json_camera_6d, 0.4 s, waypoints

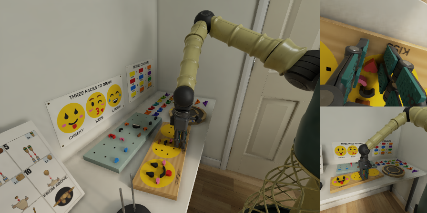R 95 168 726, -1 90 43, -28 41 -87, 27. Base. Camera 510, 0 -90 -43
{"arm": {"position": [0.095, 0.168, 0.726], "rotation": [0.959, 0.125, -0.253, -0.282, 0.407, -0.869], "gripper": 0.027}, "base": [0.000, 0.000, 0.000]}

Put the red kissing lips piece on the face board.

{"arm": {"position": [0.084, 0.148, 0.718], "rotation": [0.931, 0.160, -0.327, -0.364, 0.394, -0.844], "gripper": 0.027}, "base": [0.000, 0.000, 0.000]}
